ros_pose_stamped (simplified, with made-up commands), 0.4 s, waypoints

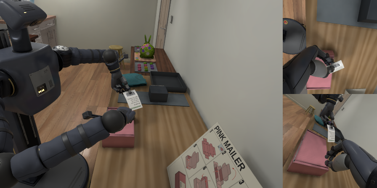R 536 -57 929, -1 34 -94, -3 94 34, 3, tips 15 38 125, 24 55 126, 6 56 125, -10 40 67, -21 39 60. L 492 187 952, 79 -36 -49, 37 -35 86, 0, tips 15 -39 124, 24 -50 125, 7 -51 124, -10 -43 56, -22 -42 51. Base. Camera 714 -623 1428, -16 85 -50, 97 23 8
right_pose: {position: {x: 0.5361, y: -0.0566, z: 0.9293}, orientation: {x: 0.016, y: -0.985, z: -0.171, w: 0.003}}
right_gripper: {position: 0.0027}
right_thumb: {thumb_x: 0.0151, thumb_y: 0.0379, thumb_z: 0.1245}
right_index: {index_x: 0.0236, index_y: 0.0552, index_z: 0.1258}
right_middle: {middle_x: 0.0061, middle_y: 0.0561, middle_z: 0.1252}
right_ring: {ring_x: -0.0099, ring_y: 0.0400, ring_z: 0.0666}
right_little: {little_x: -0.0215, little_y: 0.0391, little_z: 0.0601}
left_pose: {position: {x: 0.4924, y: 0.1875, z: 0.9518}, orientation: {x: 0.763, y: 0.405, z: 0.306, w: 0.401}}
left_gripper: {position: 0.0000}
left_thumb: {thumb_x: 0.0149, thumb_y: -0.0394, thumb_z: 0.1238}
left_index: {index_x: 0.0241, index_y: -0.0504, index_z: 0.1251}
left_middle: {middle_x: 0.0066, middle_y: -0.0507, middle_z: 0.1235}
left_ring: {ring_x: -0.0101, ring_y: -0.0433, ring_z: 0.0558}
left_little: {little_x: -0.0220, little_y: -0.0421, little_z: 0.0509}
base: {forward: 0.0000, left: 0.0000, turn_left: 0.000}

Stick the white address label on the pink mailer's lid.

right_pose: {position: {x: 0.5362, y: -0.0567, z: 0.9293}, orientation: {x: 0.015, y: -0.985, z: -0.171, w: 0.003}}
right_gripper: {position: 0.0026}
right_thumb: {thumb_x: 0.0152, thumb_y: 0.0380, thumb_z: 0.1245}
right_index: {index_x: 0.0232, index_y: 0.0547, index_z: 0.1253}
right_middle: {middle_x: 0.0066, middle_y: 0.0559, middle_z: 0.1252}
right_ring: {ring_x: -0.0107, ring_y: 0.0401, ring_z: 0.0660}
right_little: {little_x: -0.0212, little_y: 0.0392, little_z: 0.0601}
left_pose: {position: {x: 0.4741, y: 0.1174, z: 0.9476}, orientation: {x: 0.674, y: 0.496, z: 0.378, w: 0.397}}
left_gripper: {position: 0.0003}
left_thumb: {thumb_x: 0.0151, thumb_y: -0.0491, thumb_z: 0.1206}
left_index: {index_x: 0.0226, index_y: -0.0456, index_z: 0.1233}
left_middle: {middle_x: 0.0057, middle_y: -0.0450, middle_z: 0.1201}
left_ring: {ring_x: -0.0102, ring_y: -0.0430, ring_z: 0.0558}
left_little: {little_x: -0.0215, little_y: -0.0417, little_z: 0.0513}
